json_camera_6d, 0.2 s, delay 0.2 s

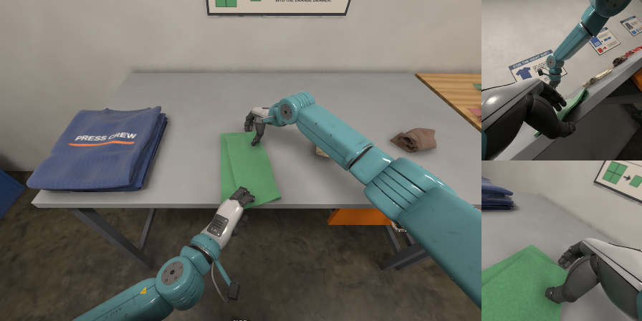R 35 -86 695, -32 63 70, -24 -77 59, 55, tips 15 12 124, 21 82 125, 4 82 125. L 16 124 527, 44 1 90, -23 97 11, 36, tips 15 -21 124, 21 -72 125, 4 -72 125. Base. Head 0 49. Camera 1306, 0 -66 -75
{"right": {"position": [0.035, -0.086, 0.695], "rotation": [-0.917, -0.020, -0.398, -0.238, -0.773, 0.588], "gripper": 0.055, "thumb": [0.015, 0.012, 0.124], "index": [0.021, 0.082, 0.125], "middle": [0.004, 0.082, 0.125]}, "left": {"position": [0.016, 0.124, 0.527], "rotation": [0.867, 0.258, -0.427, -0.234, 0.966, 0.109], "gripper": 0.036, "thumb": [0.015, -0.021, 0.124], "index": [0.021, -0.072, 0.125], "middle": [0.004, -0.072, 0.125]}, "base": [0.000, 0.000, 0.000], "head": [0.001, 0.850]}

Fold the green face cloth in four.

{"right": {"position": [0.035, -0.085, 0.696], "rotation": [-0.917, -0.020, -0.398, -0.237, -0.775, 0.586], "gripper": 0.056, "thumb": [0.015, 0.011, 0.125], "index": [0.021, 0.083, 0.125], "middle": [0.005, 0.082, 0.126]}, "left": {"position": [0.017, 0.124, 0.534], "rotation": [0.863, 0.274, -0.424, -0.219, 0.960, 0.174], "gripper": 0.036, "thumb": [0.015, -0.021, 0.124], "index": [0.021, -0.073, 0.125], "middle": [0.004, -0.072, 0.125]}, "base": [0.000, 0.000, 0.000], "head": [0.002, 0.850]}
